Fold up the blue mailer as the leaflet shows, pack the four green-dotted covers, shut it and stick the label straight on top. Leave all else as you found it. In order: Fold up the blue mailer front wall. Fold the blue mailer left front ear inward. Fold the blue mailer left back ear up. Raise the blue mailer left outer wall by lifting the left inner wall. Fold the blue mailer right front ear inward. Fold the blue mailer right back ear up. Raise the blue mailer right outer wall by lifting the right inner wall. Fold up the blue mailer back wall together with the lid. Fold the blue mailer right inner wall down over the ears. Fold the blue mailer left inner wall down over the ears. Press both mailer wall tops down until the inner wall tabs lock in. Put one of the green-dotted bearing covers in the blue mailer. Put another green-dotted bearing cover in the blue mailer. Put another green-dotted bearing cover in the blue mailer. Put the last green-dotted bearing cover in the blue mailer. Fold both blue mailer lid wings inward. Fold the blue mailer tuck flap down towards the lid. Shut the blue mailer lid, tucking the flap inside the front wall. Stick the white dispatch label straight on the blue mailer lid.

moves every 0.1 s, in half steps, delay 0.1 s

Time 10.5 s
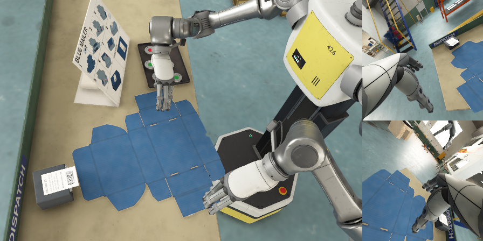C556 R509722423490597480523482404103t509490633i525612635m506613635r489613631e548720519 L552682320500600500592500538104t509510633i525388635m507387635r489387631e642679294

R514508515506504484500e501504494
R507504507503502493500
R502500503
hold
hold
hold
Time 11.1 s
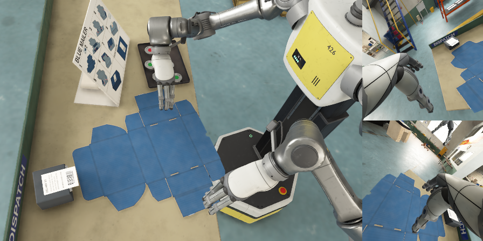C556 R512724425500599484519484403103t509490633i525612635m506613635r489613631e549721518 L552682320500600500592500538104t509510633i525388635m507387635r489387631e642679294

hold
hold
R502498503
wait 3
Lm500501500
Li497500500m499516499r500509501
Li494500500m498543486r499540495
Li493500500m500558462r500566467
Li495500500m501544450r500554446
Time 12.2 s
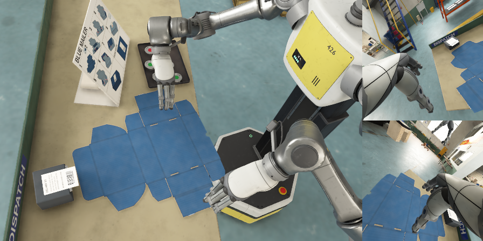C556 R512724426500599484519484403103t509490633i525612635m506613635r489613631e549721519 L552682320500600500592500538089t509510633i520388635m505422627r488417629e642679294

Li497500500m502519463r502524453
Lr501503474
Lm500501495
Lr500500496
Rm500499500 Lm500500499r500500498
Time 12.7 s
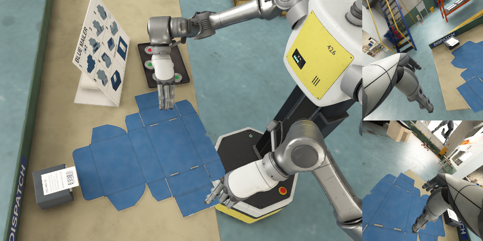C556 R512724426500599484519484403103t509490633i525612635m506613635r489613631e549721519 L552682320500600500592500538073t509510633i516389635m506453581r489457572e642679294

Ri497500500m499484499r500491501
Ri494500500m498457486r499460495
Ri493500500m500442462r500434467
Ri495500500m502456450r500446446
Rm502481463r502475453
Ri499500500m501496483r501497474
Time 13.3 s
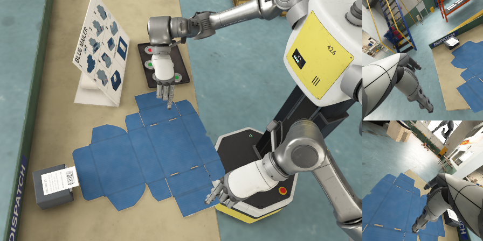C556 R512724426500599484519484403075t509490633i518612634m506551598r488546598e549721519 L552682320500600500592500538073t509510633i516389635m506453580r489457571e642679294

Rm500499495
Rr500501496
Rr500500498
R503502501502500499500t501505501i500497501 L503504508t501495501i500504501e502498499
R502510499t501509501i499494501 L504514521499500503500t501491501i500507501e509490496
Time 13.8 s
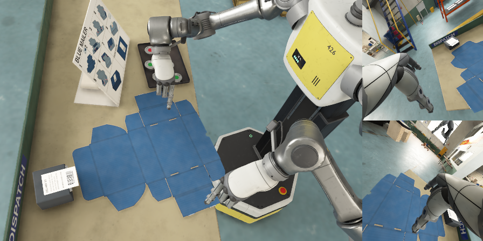C556 R512724426500599484519484403073t509490633i517612634m507547580r489544572e549721519 L552682320500600500592500538073t509510633i516389635m506453580r489457571e642679294

R502526496503498501500t502511501i500491501 L505532542498500504500t502489500i500509500e504498500
R503544491506496501500t502510500i500490500 L505550563498500504500t502490500i500505499
R504560488506494501500t502509499i500490500 L506564579499500506500t502491498i500504498
R502572484506494501500t502509496i500490497 L507570584497500507500t502491496i500505499
R502578484508494502500t502509492i500490493 L506572587497500507500t503490492i500507496
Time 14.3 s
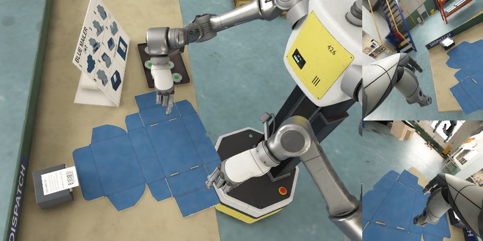C556 R513736423501599488522488403048t511507634i516596636m507547580r489543571e551723517 L553694335496600498592504538049t512493633i516402635m506453580r489457571e642683295

R504576483508494502500t503509490i500490490 L506570587497500507500t503490490i500509493
R504576483508492502500t502509492i500491491 L509572587497500507500t502494494i500510490
R504576483508492502500t501503496i500496495e509516470 L509570587499500506500t501497497i500509492
R504574483508494502500t500501498i500497498 L506570587499500506500t500499499i500504496
R504574483507494500500 L508572586497500507500i500502499
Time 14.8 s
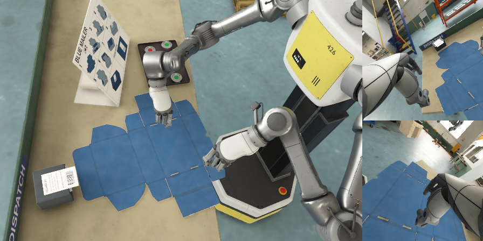C556 R513757418501600496529496404029t514519622i516582624m507547580r489543571e553728511 L554714358490599496592511538030t514481623i517418624m506453580r489457571e634701304

R503568486506496501500t500501500 L508572586497502507500t500499499
R502560492504498502500t499500503i500499500 L508572586497502507500t500498500e481572562
R503554498t500504501i501494499m500500498r500500499 L506572587497500507500t500495500i501505498m500500499r500500499e484572567
R503550501t500501499i500500501m500501500r500500501 L506570587497500507500t500499500i500500499m501500500r501500500
R501542502t500502499i500499500m500501500r500501500 L508570586499500506500i500499500m501500500r500500501
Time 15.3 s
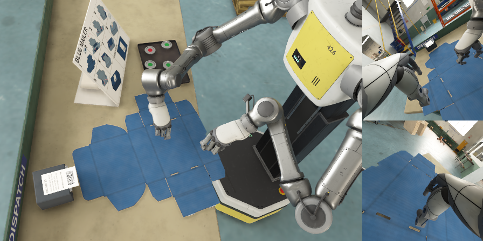C556 R513775416501600500531500405025t515520623i517578623m507547579r489543571e556731506 L555734380484598493591518538025t515478622i517422623m506453580r489457571e627720321

R501530502t500500499i499503500m500500501r500500501 L507572584499500506500t500501500m500500501r500500501
R503522501i500502500 L507572584498500508500m499500500e492544562
R503518501 L508570586498500508500e491538560
R502516499 L509572584499500506500e495536563
R503522501 L507572584499500506500e497536566
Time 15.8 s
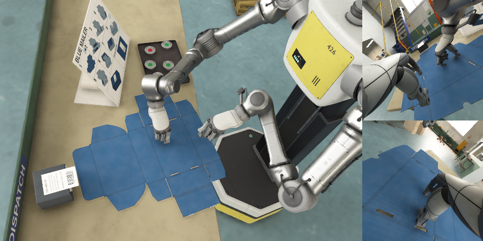C556 R513782416500600500531500405026t515521622i517580623m507547580r489543572e558733505 L556753403477597490589525538027t515479622i517419623m506453580r489457572e625733339

R501526502 L504570583497502507500e497534566
R501530502t500501502 L503570579497502507500e499530565
R501530502i499502503 L502564565499500506500e503524556
R502530503t500503502i500500502r500500499 L500554545e503516538
Rt500507501i500496501m500500497r500500497 L499544524
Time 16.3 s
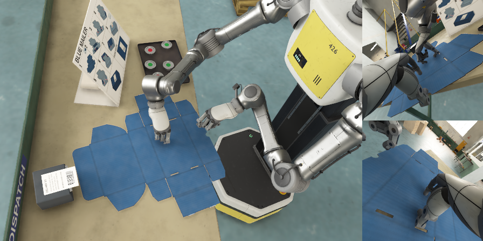C556 R513782416500600500531500405027t515519620i517579621m507547580r489543572e558733504 L557771424472595487588531537027t515479622i517419623m506453580r489457572e624742357

Rt501511500i501492500 L495538508
Rt501511500m500500496r500500497 L496528498
Rt501510501i501492501m500500497r500500497 L498512497
Rt500506502i500497502m500500497r500500497
Rt500503502i500501502m500500497r500500497
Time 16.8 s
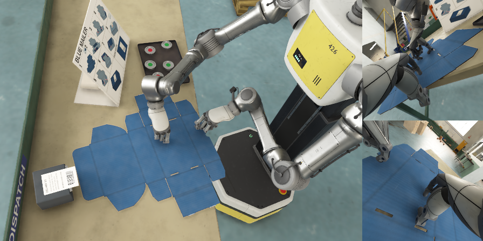C556 R513783416500600500531500405020t516524619i518573620m507547575r489543567e558733504 L557779426472595488588531537027t515479622i517419623m506453580r489457572e626744360

Rt499501503i499503503m500500497r500501497
Rt499500502i499504503m500500497
Rt499499502i499505503m500500499r500501499
Rm500500501r500500501 L501498497
Rt499498503m500500503r500500502
Ri499506504m500500503r500500503
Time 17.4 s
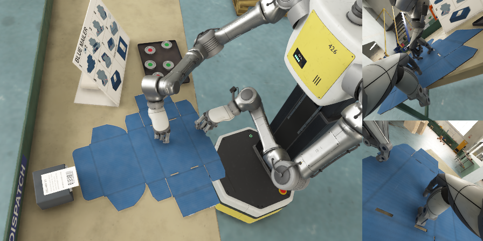C556 R513782416500600500531500405019t516524619i518573620m507547572r489545564e558733504 L557779426472595488588530537027t515479622i517419623m506453580r489457572e626744359

Rm500500503r500500503
Rt499497503m500500503
Rr500499502
Rm500500502 L497504499
Rr500500502 L493510497
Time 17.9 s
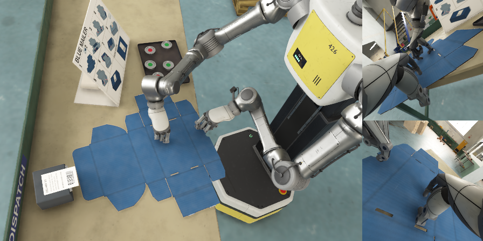C556 R513782416500600500531500405019t516524619i518573620m507547577r489544568e558733504 L557779426472595488588530537027t515479622i517419623m506453580r489457572e626744359

Rr500500501 L490508495
Rm500500501 L487504494
L486502493
L486500493e488492493
L486500493
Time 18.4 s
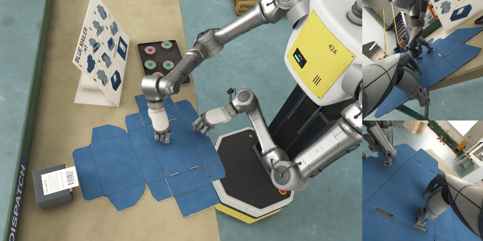C556 R513782416500600500531500405019t516524619i518573620m507547579r489544570e558733504 L554780424472595488588530537027t515479622i517419623m506453580r489457572e625743359

L488498493
Rr500500501 L490500495
L491498494t501494500
L491490494
L488480493499500503500t502490499
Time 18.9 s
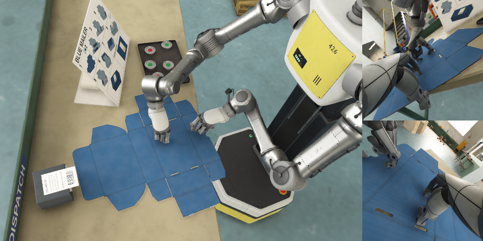C556 R513782416500600500531500405019t516524619i518573620m507547579r489544570e558733504 L552780424472595488588530537034t514486623i517419623m506453580r489457572e623742359

L487470491499500506500t502488498
L485464491497500507500t503485498
L485464491494500513500t503482498e481488493
L483464492491500520500t504480497
L480468491491500523500t504477496
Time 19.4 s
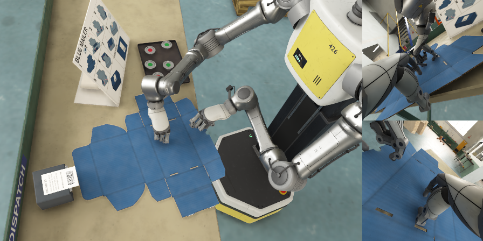C556 R512782416499600500531500405019t516525619i518573620m507547579r489544570e558733504 L550771423466593486586537536038t513490623i517419623m506453580r489457572e621741358

L475472490491500523500t505476496
L467480486491500523500t505475496
L460488483491500520500t504476497
L462496486491498523500t503481499
L470498491489498526500t501493501e484492498
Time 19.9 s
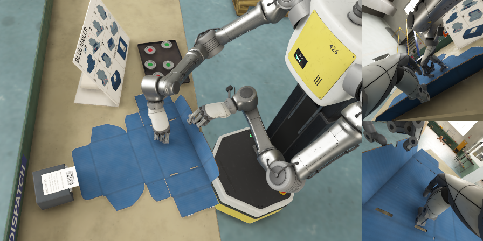C556 R512782416499600500531500405020t516524620i518573620m507547579r489544570e557733504 L544763420450584480578554532014t517466617i517419623m506453580r489457572e618738356

L482496495489500524500t499502504e486492500
L490496495492500517500t499507505e491494501
L493500497497500509500t498510505
Lt498512504
Lt497515504
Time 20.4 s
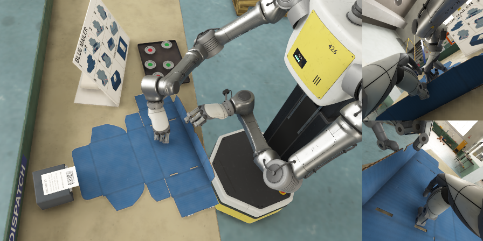C556 R512782416500600500531500405019t516524619i518573620m507547579r489544570e558733504 L540761419438574475569567528013t517465619i517419623m506453580r489457572e615736356

Lt497517504
Lt497518504
Lt497519504
Lt496520504
L494512494498498504500t496521504
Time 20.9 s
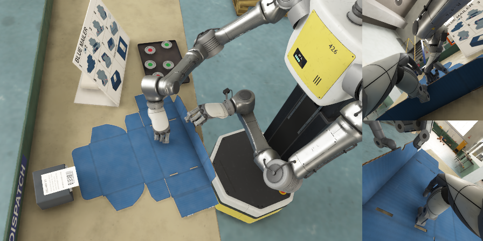C556 R512782416499600500531500405019t516524619i518573620m507547579r489544570e558733504 L540760419438575475569567529019t516471619i517419623m506453580r489457572e615736356

L490512492495498508500t496521504
L486512490493500512500t496520504
L482512488491500515500t496520505
L482514488491498515500t496520505
L486510490493498512500t497516503
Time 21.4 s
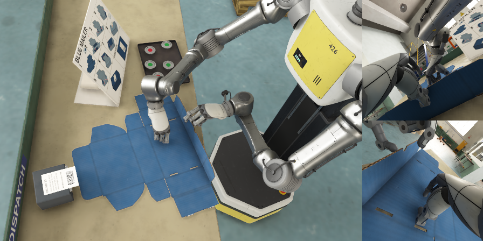C556 R512782416500600500531500405019t516524619i518573620m507547579r489544570e557733504 L538760418432568472563573526036t513488624i517419623m506453580r489457572e614736356

R508528505 L495498496497500507500t500502501
Lt501495500
Lt502490500
Lt502488500
Lt502487499
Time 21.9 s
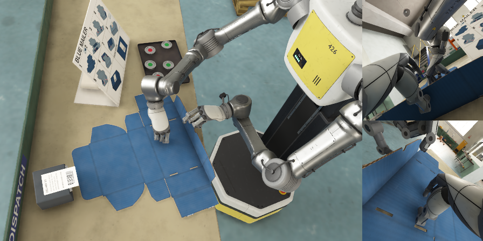C556 R512782416500600500531500405019t516524619i518573620m507547579r489544570e558733504 L537760417430565471560576525040t512492625i517419623m506453580r489457572e614736356

Lt502487499
Lt503486498
L497500492501500497500t503487498
L496502486505500492500t502488497
L497504473508500483500t502489497
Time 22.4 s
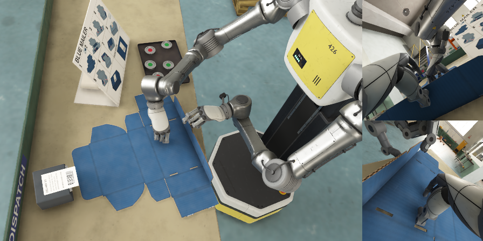C556 R512782416500600500531500405019t516524619i518573620m507547579r489544570e558733504 L537761417431566471561575525028t515480623i517419623m506453580r489457572e614736356

L499506462510500475500t502491497e506488461
L498508456511500469500e507484455
L496508453513500468500t501496500e511484455
L498506453512500471500t500498501e512484456
L500508455511500476500t500502502e512486459
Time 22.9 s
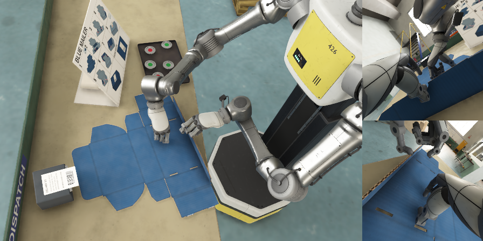C556 R512782416500600500531500405019t516525619i518574620m507547579r489544570e558733504 L537763408449584479577555532017t517469619i517419623m506453580r489457572e616733347

L497510444508500478500t499506502e514482455
L495514434508500478500t499508503e517478449
L491520434508498476500t498510503e513476454
L485526443507498474500t498511503
L483532451507500474500t498514504
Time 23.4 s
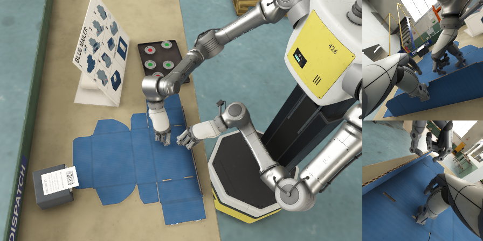C556 R513782415500600498531498405022t516527620i516584621m507547579r489544570e558733504 L536765397468594488587534537015t517468618i517419623m506453580r489457572e619728336

L486536452508502476500t497516504
L496530460506506480500t497518504
L509520470503510486500t497520505
L527506483500518493500t496522505
L544494491498528494500t496523505e523474452
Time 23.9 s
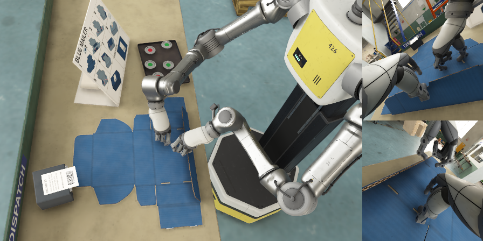C556 R513782415501600497531497405022t516528620i517584621m507547579r489544570e558733504 L534766393484599495593517533016t517468618i517419623m506453580r489457572e617723332

L557490492500534496500t496522505e532466439
L561488487499536498500t497518504
L562486482497536502500t498509503
L563484476493536504500t500500501
L563490472491532508500t502490499
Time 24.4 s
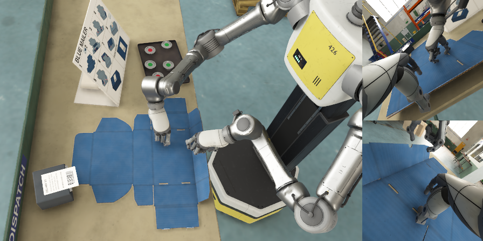C556 R513782414501600498531498405023t516526620i516584621m507547579r489544570e558733504 L549762390484599498599516504040t513492624i517419623m506453580r489457572e625716318

L563498462487530513500t502488498e577464443
L563502454485528517500e586462445
L560502452485526517500
L545502464489520512500
L531502478493514507500
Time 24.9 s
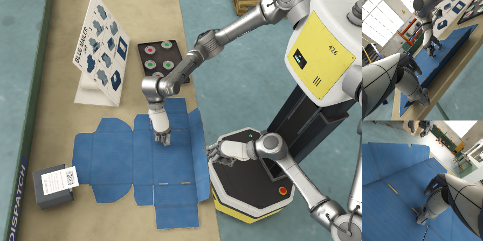C556 R513782414500600498531498405023t516526620i516584621m507547579r489544570e558733504 L565761379470595491593527477028t515480622i517419623m506453580r489457572e646707304

L515502490
L504502500498502501500
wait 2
L498500501
hold
L498500504
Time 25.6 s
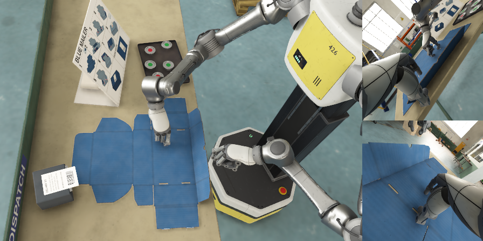C556 R513782414500600498531498405023t516526620i516584621m507547579r489544570e558733504 L568761377467594490591529472027t515480622i517419623m506453580r489457572e653704301

hold
hold
R500520514 L498500504
R500508512
R503488508i500496502
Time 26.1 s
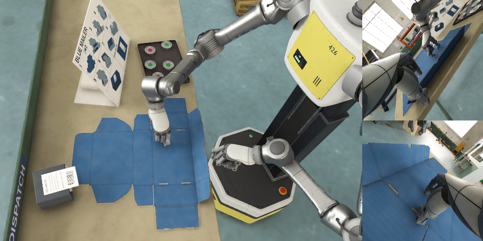C556 R513782414501600498531498405024t516526621i516584622m507547579r489544570e558733504 L568761377467594490591529472027t515480622i517419623m506453580r489457572e653704301

R504468502
R503460498t500498500m500500502r500500501
R505468497
R503484498m500500501
hold
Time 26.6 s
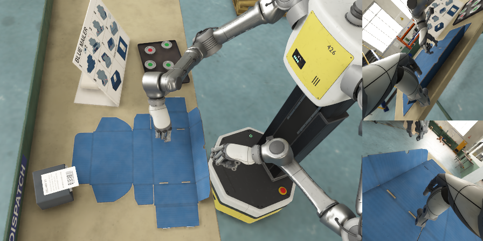C556 R514775414500600500531500405026t515521622i517580624m507547580r489544571e556732505 L568761377467594490591529472027t515480622i517419623m506453580r489457572e653704301

hold
hold
L501500502 B500501499
B501507495
B502519485
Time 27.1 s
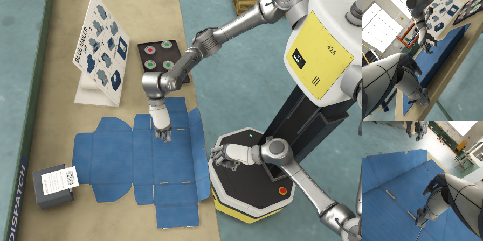C556 R513775414500600500531500405026t515521622i517580624m507547580r489544571e556732505 L567761377467594490591529471027t515480622i517419623m506453580r489457572e653704301

B504533475
B506545466
B508554459
B509560454
B509561453
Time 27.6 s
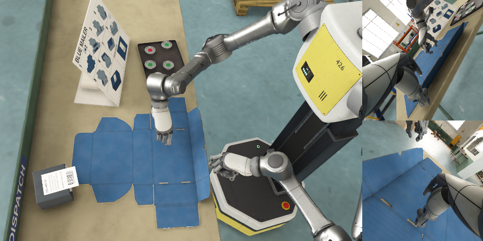C556 R516775410500600500520500402026t515521622i517580624m507547580r489544571e567731496 L565761367466594494587529461027t515480622i517419623m506453580r489457572e643704284

B509559455
B508554459
B506546465
B505535473
B503522483
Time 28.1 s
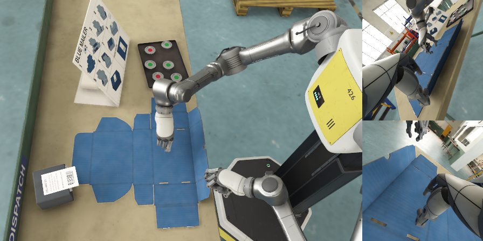C556 R517775404500600501504501400026t515521622i517580624m507547580r489544571e582732481 L559761353466594499580529448027t515480622i517419623m506453580r489457572e623704260

hold
hold
hold
hold
hold
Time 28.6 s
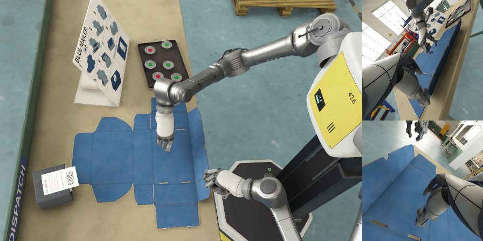C556 R517775404500600500502500400026t515521622i517580624m507547580r489544571e585732478 L559761353465594500579529446027t515480622i517419623m506453580r489457572e618705256

hold
hold
hold
R502500503
R499506510 L505498504500500504500
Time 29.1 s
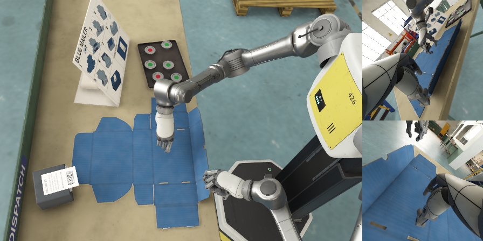C556 R517775404500600500503500400026t515521622i517580624m507547580r489544571e584732478 L559761352465594500579529447027t515480622i517419623m506453580r489457572e619704255

R496514519 L508500505499500510500
R495520522 L511502510496502517500
R495522522 L513504513497502521500
R497522514 L512504511498502518500
R500522507 L510502508499500513500
